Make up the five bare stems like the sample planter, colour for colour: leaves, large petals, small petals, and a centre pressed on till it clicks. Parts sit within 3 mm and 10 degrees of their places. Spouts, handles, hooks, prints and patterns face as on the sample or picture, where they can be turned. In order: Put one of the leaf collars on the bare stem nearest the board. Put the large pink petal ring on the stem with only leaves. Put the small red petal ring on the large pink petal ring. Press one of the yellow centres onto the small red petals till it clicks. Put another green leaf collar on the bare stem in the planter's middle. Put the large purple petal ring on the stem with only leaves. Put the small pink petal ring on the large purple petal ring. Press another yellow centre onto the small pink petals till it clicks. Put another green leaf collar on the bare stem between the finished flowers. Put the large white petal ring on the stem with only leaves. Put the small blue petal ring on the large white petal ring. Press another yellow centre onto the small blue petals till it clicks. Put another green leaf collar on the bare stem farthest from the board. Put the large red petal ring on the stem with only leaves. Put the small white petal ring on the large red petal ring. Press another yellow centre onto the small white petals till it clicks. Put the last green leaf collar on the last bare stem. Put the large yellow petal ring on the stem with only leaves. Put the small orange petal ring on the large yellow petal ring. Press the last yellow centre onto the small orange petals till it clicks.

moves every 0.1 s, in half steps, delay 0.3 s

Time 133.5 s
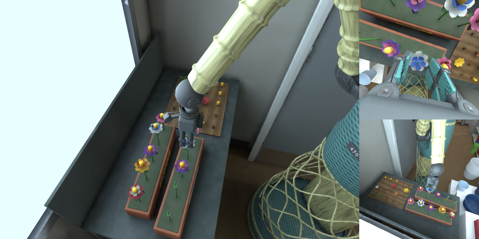C551 R506669366500600500525500597045e579516383

R545512591
R546520596
R544526593
R545528591
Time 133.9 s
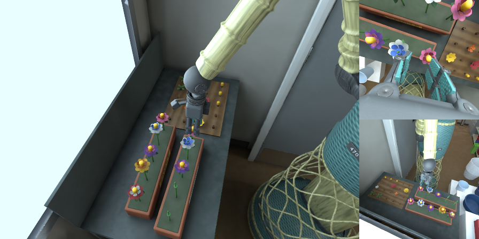C551 R514669382500600500525500597034e583512394

R545530591
R545532591502502501500
R543536591
R543540591
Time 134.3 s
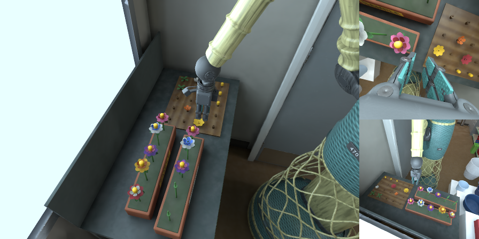C551 R523674400500600499525501597027e584512404

R541542590
R542544588501502498500
R542546586
R541548584
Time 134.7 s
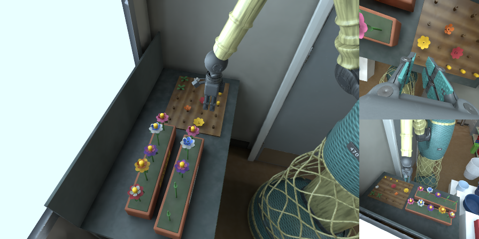C551 R533683420500600500526501597027e583514417

R536550578
R536550574
R530546564502502501500
R525544554
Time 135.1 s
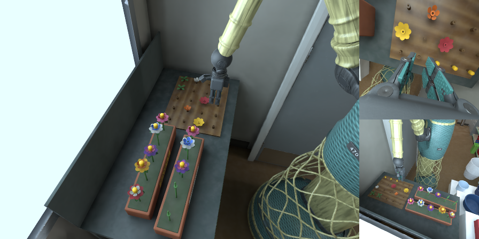C551 R542693439500600499526501596027e581520432

R519540541
R516536530
R509528518
R506520508
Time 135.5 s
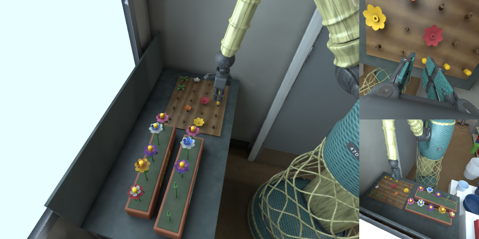C551 R548704453500600499527501596027e577527445

R503510503502500501500
hold
hold
hold
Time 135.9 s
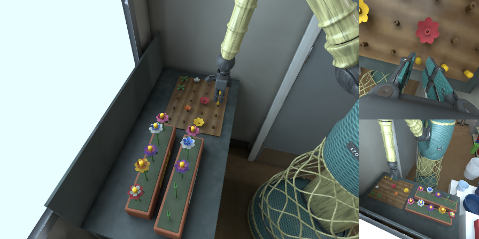C551 R550709456500600500527500596027e574533449

hold
R501514496
R502528494
R501530496
R501526498
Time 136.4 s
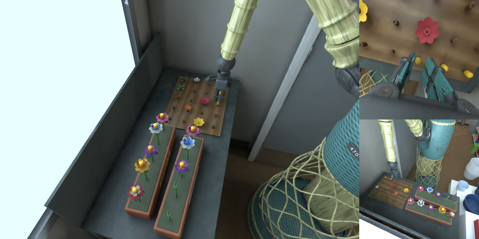C551 R550710456500600500527500596027e572534449

R503514499
R500502500500500500500
R500498500
R500500500500500500472
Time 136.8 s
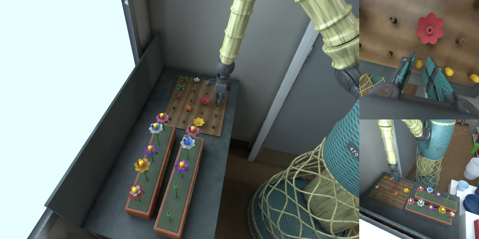C551 R550716456500600500527500596027e568538449

hold
hold
R501498498
hold
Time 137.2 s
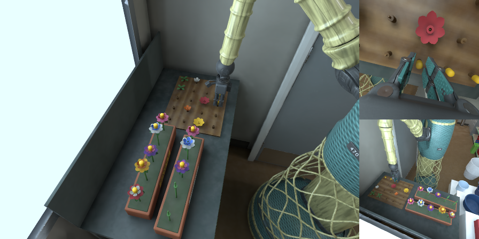C551 R550716456500600500527500596021e568539449

hold
hold
hold
R501490498
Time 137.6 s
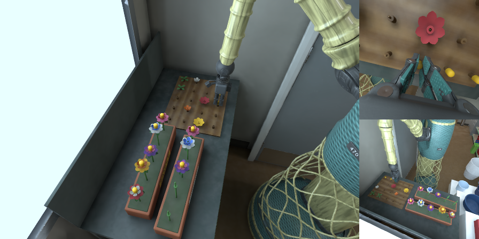C551 R550716456500600500527500596012e568539449

R499476497
R495456488
R489438474
R478432451
R469434432
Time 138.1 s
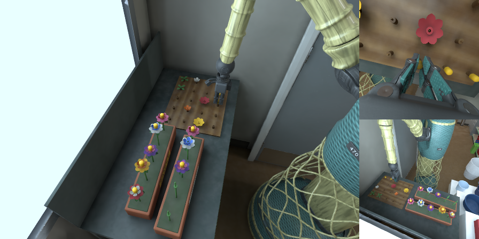C551 R550711455500600500527500596012e571534448

R460440419e520458437
R456446413
R456450411
R455452409
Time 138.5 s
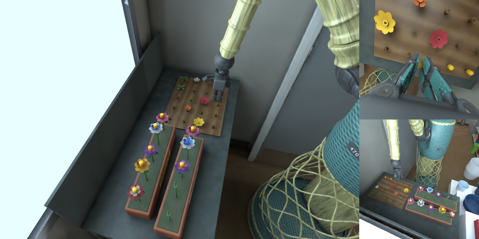C551 R543697441500600501527499596012e577523434

R453454408
R455454409
R455454409
R455456409
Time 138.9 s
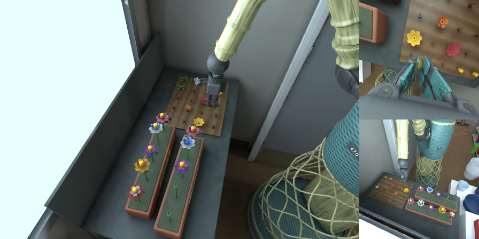C551 R534688424500600501527499596012e579518422

R454456406
R454456406
R453454408
R455456410
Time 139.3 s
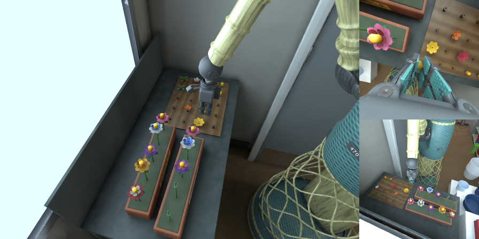C551 R524678404500600501527499596012e581514408

R458458414
R460462419
R466470429
R470478441e496506478
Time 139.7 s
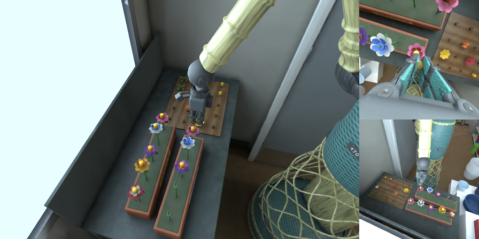C551 R514668384500600501527499596012e584512395

R477486453e494506486
R482494465e492506485
R490504478e491508489
R493508487e492508493
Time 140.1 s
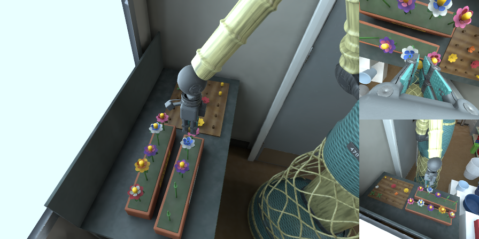C551 R506662369500600501527499596012e584513386

R497506495e495504496
hold
hold
hold
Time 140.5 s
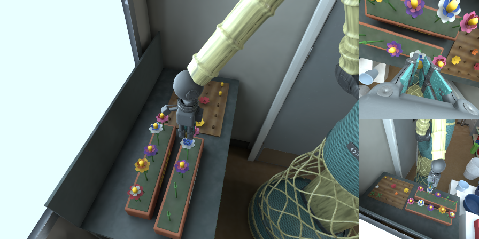C551 R504663365500600500527500596012e582514383

R503504499
R505508497
R506510495
R504512493
R504514495
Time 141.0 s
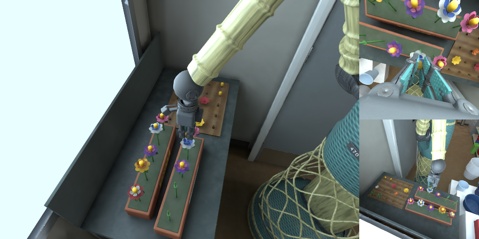C551 R504663365500600500527500596012e582514383

R503516499
R500518500
R500520500
R501520498
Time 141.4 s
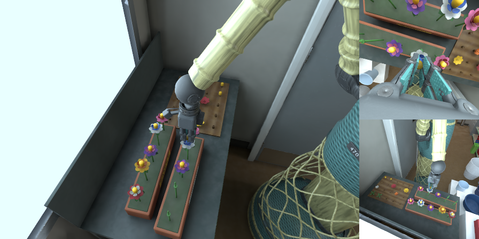C551 R505666364500600500527500596012e580516382

R501520498
R502518501
R502520501
R502524501
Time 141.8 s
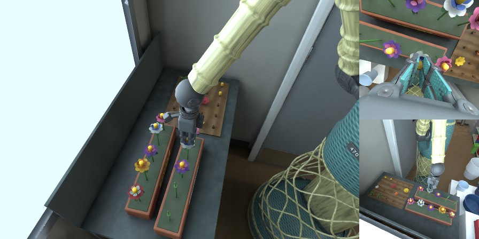C551 R505671364500600500527500596012e578518381

R502526501
R502528501
hold
hold
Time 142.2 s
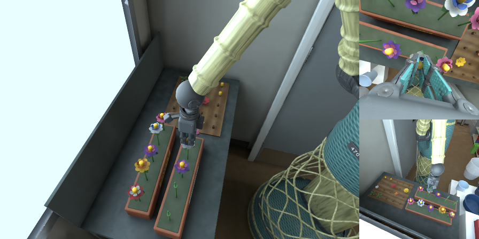C551 R505671364499600500527500596012e577518381

R502516501
R502506501
R502500501
R502498501
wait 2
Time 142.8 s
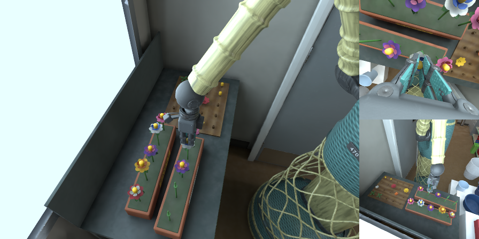C551 R505671364500600500527500596012e578518381

R502496501500500500515
hold
hold
R501498498
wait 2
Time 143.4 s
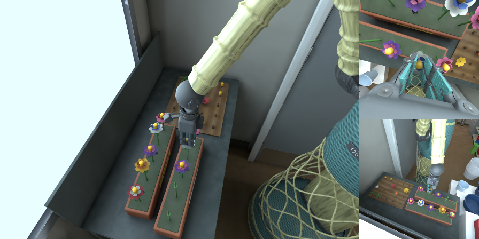C551 R505671364500600500527500596027e578517381

hold
hold
R500486500
R501472504
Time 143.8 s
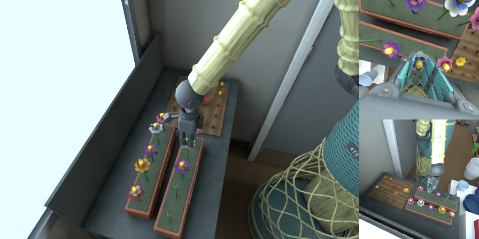C551 R505671364500600500527500596027e578517381

R500466521
R500472542500500500527
R496490568
R495508591501498498500
